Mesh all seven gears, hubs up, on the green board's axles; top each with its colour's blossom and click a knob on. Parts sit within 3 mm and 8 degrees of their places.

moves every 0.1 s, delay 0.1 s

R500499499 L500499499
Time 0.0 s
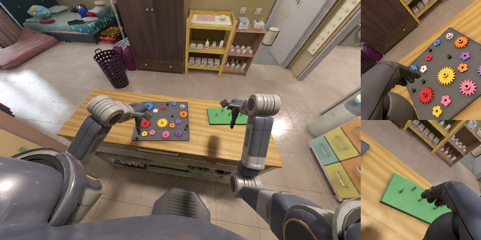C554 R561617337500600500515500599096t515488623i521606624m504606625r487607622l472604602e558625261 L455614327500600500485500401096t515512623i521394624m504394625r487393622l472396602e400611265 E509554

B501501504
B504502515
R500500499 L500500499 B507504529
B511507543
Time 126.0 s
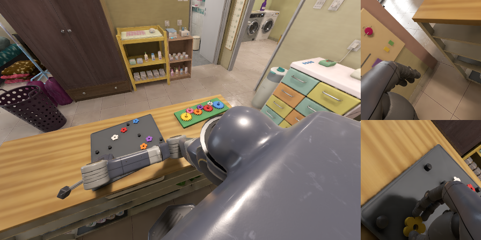C548 R413645295500600500436500577022t514527624i524562625m506564625r490540560l479540554e495616313 L375635196500600500598500482096t515512623i521394624m504394625r487393622l472396602e458634189 E450548

R512465519500502500500l500501498e500491512
R520475534500504500500r500501498e515496514
R525487543500505500500e526501513
R527494546500505500500e531504511
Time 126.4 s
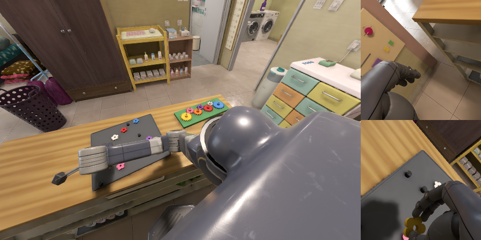C548 R417631304500600500439500579021t514527624i524561625m506564625r490541557l478541552e496613318 L375635196500600500598500482096t515512623i521394624m504394625r487393622l472396602e458634189 E450548

R529498545500505500500r500501499l500501499e534506507
R530498544500506500500e533505505
R531497543500506500500e532504503
R532498542500505499500r499501499e532504501
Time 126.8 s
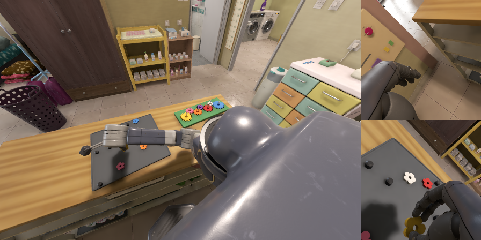C548 R429629323499600500446500584021t514527624i524561625m506563625r490542556l478542551e511615322 L375635196500600500598500482096t515512623i521394624m504394625r487393622l472396602e458634189 E450548

R534498541501505499500e531503499
R535498539501506500500e530503497
R536498538500506500500e529503496
R537497537500506500500e527502494
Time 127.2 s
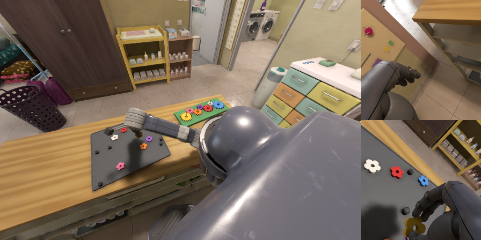C548 R444629342500600500453500588021t514527624i524561625m506563625r490543556l478542551e525617321 L375635196500600500598500482096t515512623i521394624m504394625r487393622l472396602e458634189 E450548

R539497536501505500500e526502493
R540497535501505500500e525502492
R542498533500506500500e523501492
R543498531500506500500e522500492
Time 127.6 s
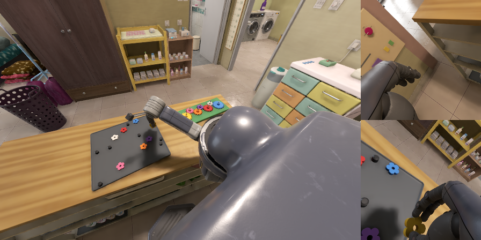C548 R460628358500600500460500592021t514527624i524561625m506563625r490543556l478542551e536618318 L374635196500600500598500482096t515512623i521394624m504394625r487393622l472396602e458634189 E450548

R544498530500505499500e520500491
R544497529500505499500e519499492
R545497527501506500500e518498492
R546497525501506500500e518498491
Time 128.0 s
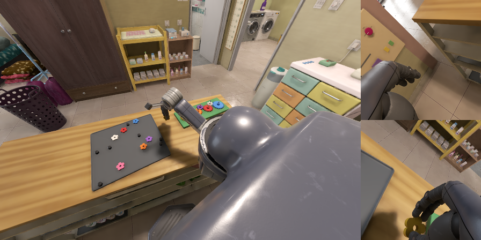C548 R479627372500600500468500595021t514527624i524561625m506563625r490543556l478542551e545618314 L374635196500600499598500482096t515512623i521394624m504394625r487393622l472396602e458634189 E450548

R547498525500505500500e516497492
R546499524500505500500e515497493
R541506521500505500500e512500492
R533514517500504500500
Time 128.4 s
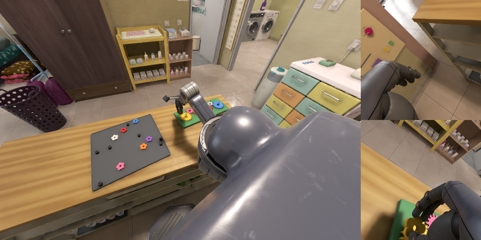C548 R499627383500600500476500597021t514527624i524561625m506563625r490543556l478542551e553617310 L374635196500600499598500482096t515512623i521394624m504394625r487393622l472396602e458634189 E450548

R519517509
R506514502
R501508499
hold
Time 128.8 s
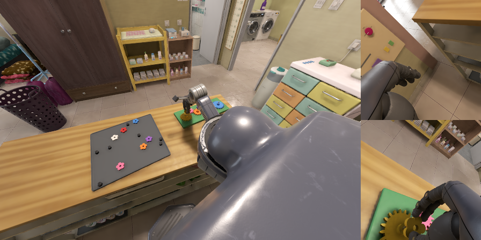C548 R508633388500600500479500598021t514527624i524561625m506563625r490543556l478542551e554618306 L374635196500600499598500482096t515512623i521394624m504394625r487393622l472396602e457634188 E450548

hold
hold
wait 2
R499499498
hold
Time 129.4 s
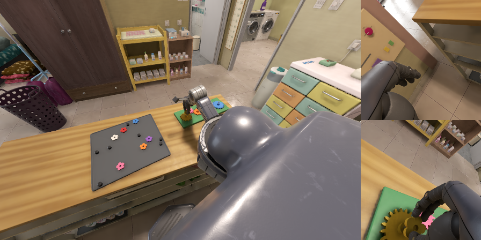C548 R509634388500600500479500598021t514527624i524561625m506563625r490543556l478542551e554619306 L374635196500600499598500482096t515512623i521394624m504394625r487393622l472396602e457634188 E450548

hold
R500499499
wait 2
R499500501497500497500
R498502502493500495500
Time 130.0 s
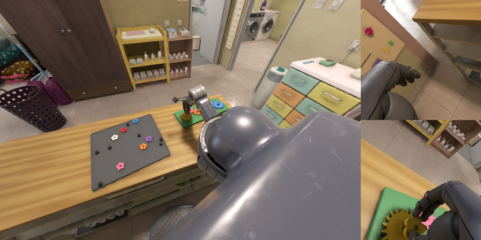C548 R508634388500600500479500598021t514527624i524561625m506563625r490543556l478542551e554619306 L374635196500600499598500482096t515512623i521394624m504394625r487393622l472396602e457634188 E450548

R497503503492500494500
R497503503493500495500
R499503501496500497500
R500503500
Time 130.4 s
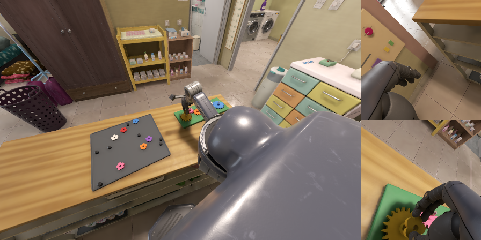C548 R507635389508599489480512597021t514527624i524561625m506563625r490543556l478542551e553614314 L374635196500600499598500482096t515512623i521394624m504394625r487393622l472396602e457634188 E450548

R500504499
R500505499500500500500
R501505499
R501505499
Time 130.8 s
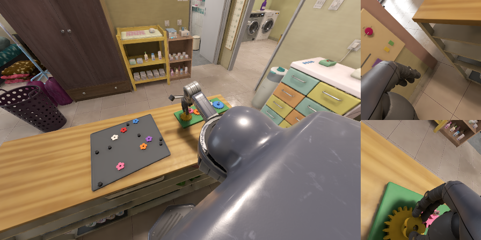C548 R507637389509599488480514597020t514527624i524561624m506563625r490543556l478542551e553614314 L374635196500600499598500482096t515512623i521394624m504394625r487393622l472396602e457634189 E450548

R500499499
hold
hold
hold
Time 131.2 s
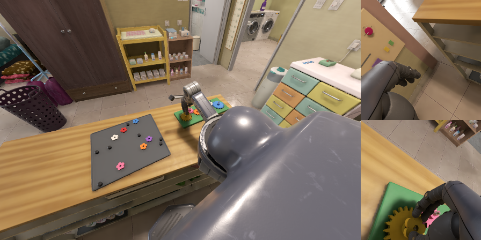C548 R507637389509599488480514597020t514527624i524561624m506563625r490543556l478542551e552614314 L374635196500600499598500482096t515512623i521394624m504394625r487393622l472396602e457634188 E450548

hold
R501500499
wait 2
R501501498
hold
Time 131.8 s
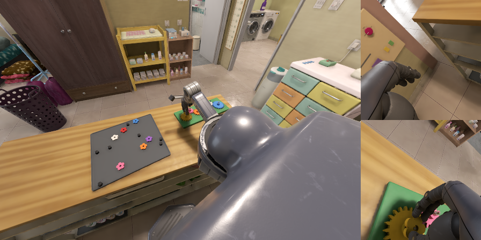C548 R507637389509599488480514597020t514527624i524561624m506563625r490543556l478542551e553614314 L374635196500600499598500482096t515512623i521394624m504394625r487393622l472396602e457634189 E450548

R500501497
R500502498
R501503499t501510497i499496499m500496498
R501504499
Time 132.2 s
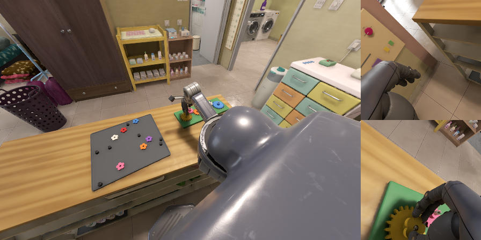C548 R507638388509599488480514597020t515527624i524561624m506563625r490543556l478542551e552615313 L374635196500600499598500482096t515512623i521394624m504394625r487393622l472396602e457634188 E450548

R500504499t501510498
Rt501507499i499496499m500496499
hold
Rt501509498
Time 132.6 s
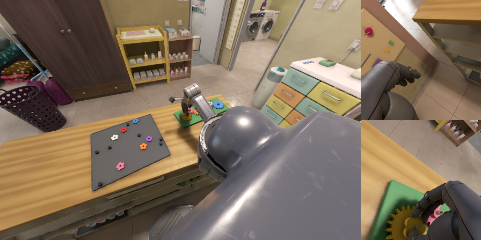C548 R507640389509599488480514597021t515527624i524561625m506563625r490543556l478542551e552616313 L374635196500600499598500482096t515512623i521394624m504394625r487393622l472396602e457634189 E450548

Rt501511497i499495499m500495498
Rt501509498i499496499m500496499
R501500499t500503500i500499500m500499500
Rt500499500i500501500m500501500
R501499499t500497500i500502500m500502500
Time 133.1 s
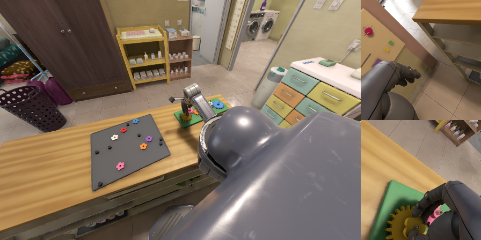C548 R507640389509599488480514597021t515527624i524562625m506564625r490543556l478542551e552616313 L374635196500600499598500482096t515512623i521394624m504394625r487393622l472396602e458634189 E450548

Rt500496500i500503500m500504500
Rt500495500i500504500m500505500
Rt500493500i500510500m500507500r500500503l500498504
Rt500495500i500507500m500504500r500499503l500499503
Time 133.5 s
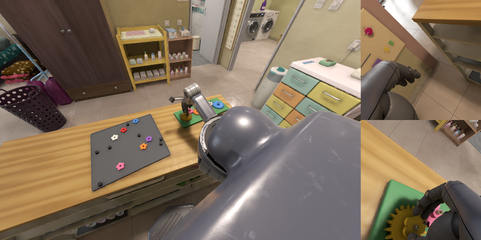C548 R507639389509599488480514597029t515523624i524566625m506568625r490543556l478542551e552615313 L374635196500600499598500482096t515512623i521394624m504394625r487393622l472396602e457634188 E450548

R500494499t500490500i500512500m500510500r500500505l501498506
R499486498t500491500i500512500m500512500r500499504l501500503
R494475496r500500504l500500503
R487468492500499500500l500500502
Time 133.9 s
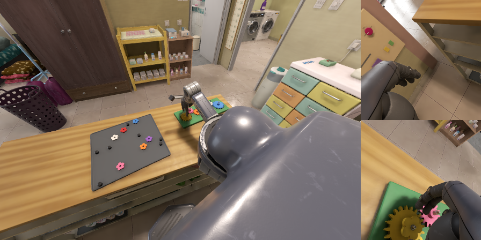C548 R507636388509599488480514597053t515513624i524580625m506580625r490542562l478540556e552615313 L374635196500600499598500482096t515512623i521394624m504394625r487393622l472396602e457634188 E450548

R474475483501498501500r500500502e495492513
R462488476501496501500r500500502
R457497472501496501500l501500501
R456500472501496501500r500499501
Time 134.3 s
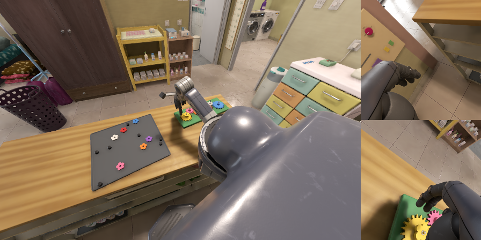C548 R494627381508599489476512596058t515511624i524583625m506583625r490542564l478540558e550612318 L374635196500600499598500482096t515512623i521394624m504394625r487393622l472396602e457634188 E450548

R457501471501496502500r500499501e482504504
R457502471501496502500l500499501e482503504
R458502469501496501500r500499501e480502505
R459501468501496501500e479502505
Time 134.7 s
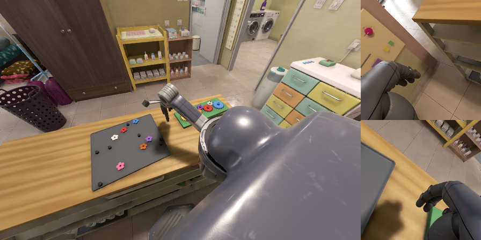C548 R475628368507599492470510595058t515510624i524583625m506583625r490541565l478539559e542614320 L374635196500600499598500482096t515512623i521394624m504394625r487393622l472396602e458634188 E450548

R460501467501496502500e478502504
R461502465501496502500e477502504
R463502464502496502500e476501503
R464501463502496502500e475500502
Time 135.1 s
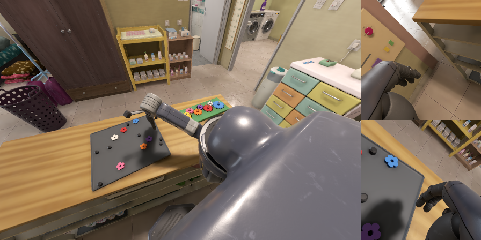C548 R457629354505600494464508593058t515510624i524583625m506583625r490540566l478539560e532615322 L374635196500600499598500482096t515512623i521394624m504394625r487393622l472396602e458634188 E450548

R466501461501496501500e473500502
R467502460501496501500e472500501
R469502459501496502500e472499499
R470501458501496502500e472499498
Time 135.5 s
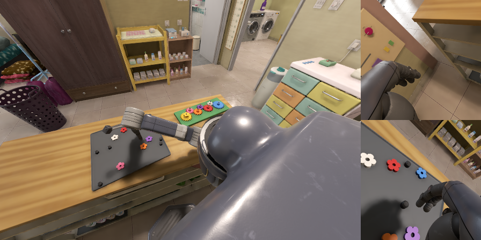C548 R442630337504600497458505591058t515510624i524583625m506583625r490540566l478539560e521615323 L375635196500600499598500482096t515512623i521394624m504394625r487393622l472396602e458634189 E450548

R473502456501495502500e471499496
R475502455501495502500e471499494
R477502454501496502500e470498492
R479505455501496501500e472498490
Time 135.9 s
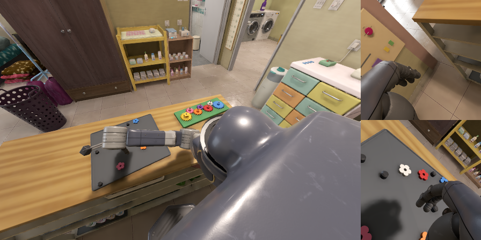C548 R430631318501600499452502588058t515510624i524583625m506583625r490540566l478539560e509615321 L375635196500600499598500482096t515512623i521394624m504394625r487393622l472396602e458634189 E450548

R483514463501497501500e482503488
R489523473501498501500e493507488
R495523486500498501500
R499516495
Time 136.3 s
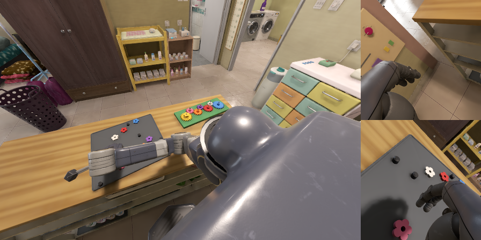C548 R423638303500600501449500586058t515510624i524583625m506583625r490540566l478539560e500616316 L375635196500600500598500482096t515512623i521394624m504394625r487393622l472396602e458634189 E450548

R501508500
hold
R501500500
hold
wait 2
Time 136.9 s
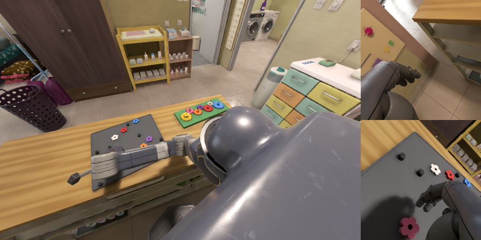C548 R423641303500600500448500585058t515510624i524583625m506583625r490540566l478539560e502618315 L375635196500600500598500482096t515512623i521394624m504394625r487393622l472396602e458634189 E450548

R502499500
R502500501
hold
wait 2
R501502500t500506500i500495500m500495500
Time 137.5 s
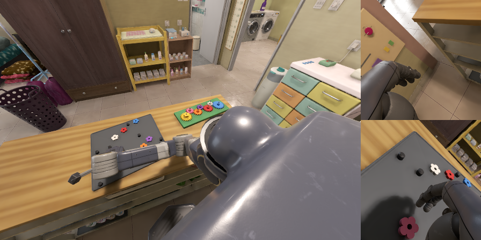C548 R423642303500600500448500585058t515510624i524583625m506583625r490540566l478539560e502618315 L375635196500600500598500482096t515512623i521394624m504394625r487393622l472396602e458634189 E450548

R501506500
R501512500i500495500m500495500
R501515500t500504500i500495500m500495500
R501513500t500504500i500495500m500495500
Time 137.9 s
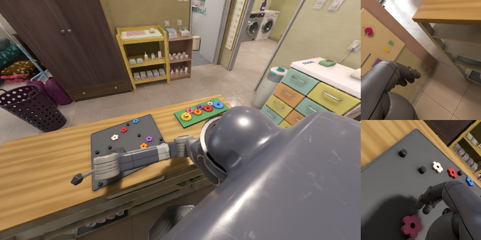C548 R423646304500600500448500585047t515516624i524578625m506578625r490540566l478539560e504619314 L375635196500600500598500482096t515512623i521394624m504394625r487393622l472396602e458634189 E450548

R501508499i500495500m500495500
R501504500t500503500i500495500m500495500
Rt500503500i500495500m500495500
Rt500504500i500495500m500495500
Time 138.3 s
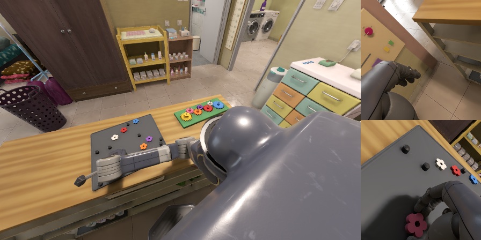C548 R423649304500600500448500585038t515519624i524571625m506573625r490540566l478539560e505620313 L375635196500600500598500482096t515512623i521394624m504394625r487393622l472396602e458634189 E450548

Ri500495500m500495500
Rt500505500i500495500m500495500
Rt500506500i500495500m500495500
Ri499495500m500495500
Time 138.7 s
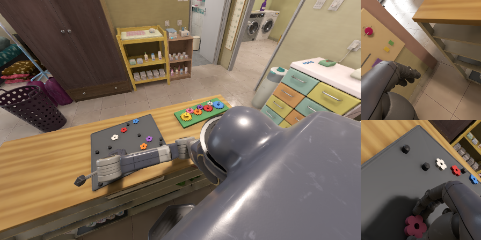C548 R423648304500600500448500585032t515519625i524566625m506567626r490540566l478539560e505620313 L374635196500600500598500482096t515512623i521394624m504394625r487393622l472396602e458634189 E450548

Rt500502500i499500500m500497500
Rt501508499i499498500m500497499
Rt501514497i499496498m500495497r500500497l501501498
Rt501518496i499493498m500494497
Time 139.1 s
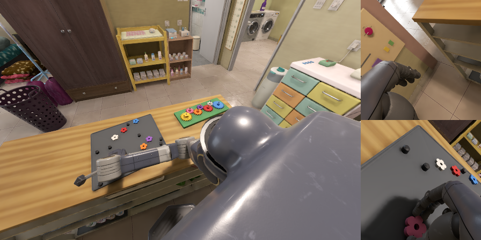C548 R423648304500600500448500585030t515520625i524564626m506566626r490540566l478539559e505620313 L374635196500600500598500482096t515512623i521394624m504394625r487393622l472396602e458634189 E450548

Rr500500497l501501497
R501500500t501517496i499493498m500493498r500500497
R500494500l501500498
R500484501r500500497l500500498e492494506
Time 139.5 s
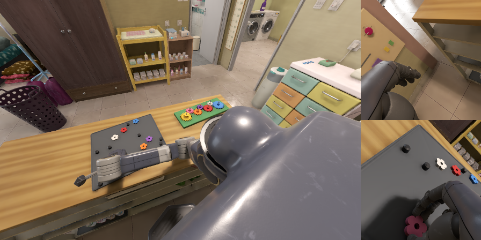C548 R423648303500600500448500585028t515522624i524564625m506566625r490540562l479540556e505620313 L374635196500600500598500482096t515512623i521394624m504394625r487393622l472396602e458634189 E450548

R501469500e486488510
R502457502t501515497i499492498r500501497l500500498e482485512
R507457513500501500500e489485513
R512464527500503500500r500501497l500501498e501488515
